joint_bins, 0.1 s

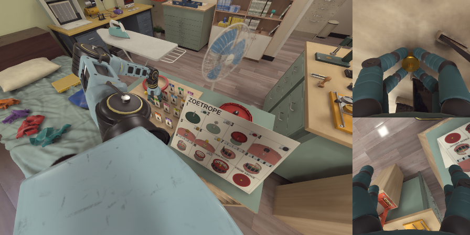R joints 127 54 -105 110 -65 98 144, 418 -215 356, 0 0 -100, 0 100 0, 112, tips 19 -66 131, 19 66 131, -19 66 131, -19 -66 131. L joints 70 101 -107 84 -81 54 -60, 269 626 25, 0 0 -100, 78 -63 0, 7, tips 18 10 132, 19 -13 131, -19 -13 131, -19 11 132. Torso joints 752. Base. Head 59 54. Camera 90 64 623, 30 50 -81, 85 -52 0

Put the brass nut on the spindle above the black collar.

128 128 128 128 128 128 128 255 128 128 128 128 128 128 128 128 128 128 128 128 128 128 128 128 128 128 128 0 128 126 127 128 130 127 128 130 126 128 125 126 128 128 128 128 128 128
